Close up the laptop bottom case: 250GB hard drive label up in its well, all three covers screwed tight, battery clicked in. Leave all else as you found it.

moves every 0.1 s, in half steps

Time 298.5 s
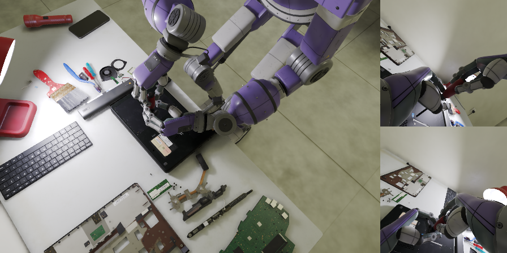C564 R485661351499600496416497445011t519537623i525564625m504562625r490543556e481636435 L483673351421502561561505579010t516470625i521445625m504445625r489466599e593644373

R500506502500498498500t500499500i500501500m501501500 Lr502502499
Ri500501500m501502500 Lr502500499
R500506502500498500500t500498500i500502500m501503500 Lr501498500
R502504500500498500500t500498500i500502500m500503500 Lr500496501
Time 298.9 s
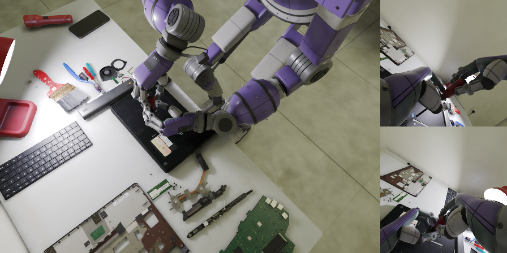C564 R485661352499600496417497444015t519535623i526566626m505564625r490543556e481636436 L482673351421502561561505579010t516470625i521446625m504445625r492467598e593644373

R500502500500490500500t499492500i499505499m500507500r500499502 Lr499495502
R498498502500454502500t498485500i498511499m501513500r500499505 Lr498496502
R496496504502416504500t497487501i498508500r500499505e424452557 Lr498498503
R494494503502392504500i499503500m501505500r500499505 Lr499502500
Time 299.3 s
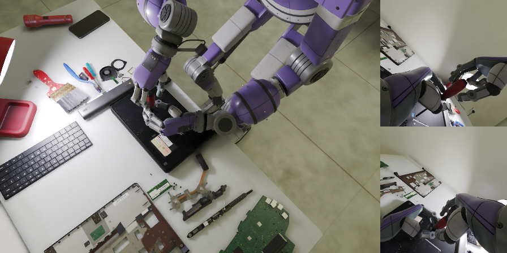C564 R485661352499600496431496427034t518524624i525574625m505574625r490542559e473631442 L482673351421502561561505579010t516470625i521446625m504445625r490462600e593644373

R494492503500388502500m500499500r500499505 Lr500503499
R496494504500386502500t499499500m500497500r500498504 Lr501503498
R498496502500386502500t499500500r500499503
R496498500500392502500e434414479
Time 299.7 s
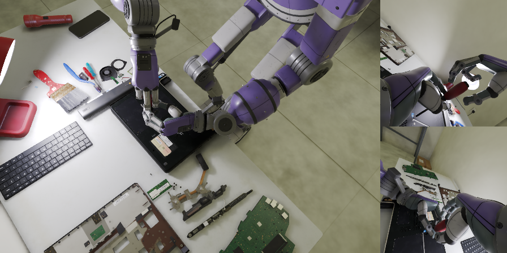C564 R485661353498600497517497402040t516519624i524575625m506574625r490540565e456615448 L482673351421502561561505579010t516470625i521446625m504445625r490465599e593644373

R496498498500400502500
R494496497500400502500
R498498498500400500500
R498498498500394502500
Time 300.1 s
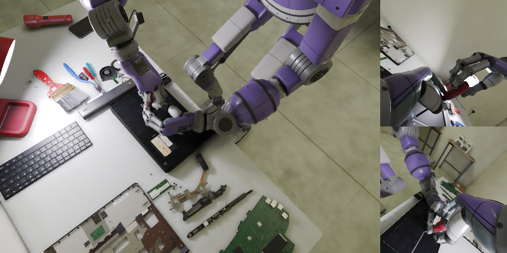C564 R484660352499600496572498431040t515519624i524575625m506574625r490540566e449604438 L482673351421502561561505579010t516470625i521446625m504445625r491465599e593644373

R500498498502388502500
R500498498502384504500
R502498498502386504500e519480391
R502498498502384504500e523470392
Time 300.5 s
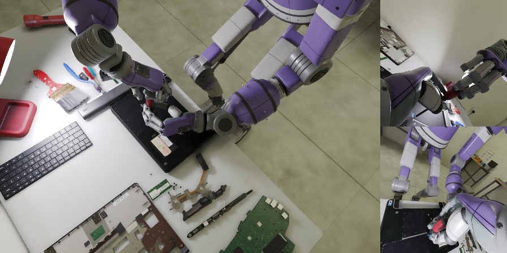C564 R484660352500600495599501514040t515519624i524575625m506574625r490540566e451602418 L482673351421502561561505579010t516470625i521446625m504445625r491465599e593644373

R500498498502384504500
R500500500501386506500e533470409
R500500500501386506500
R500498498501384506500e531464429
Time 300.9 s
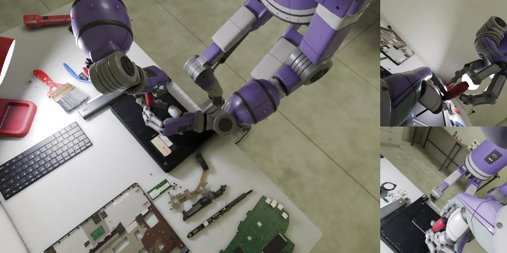C564 R484660352500600495556504583040t515519624i524575625m506574625r490540566e457596400 L482673351421502561561505579010t516470625i521446625m504445625r491465599e593644373

R502498498501384506500e526456438
R500498500501408506500
R500498500502442504500
R500500500502476502500
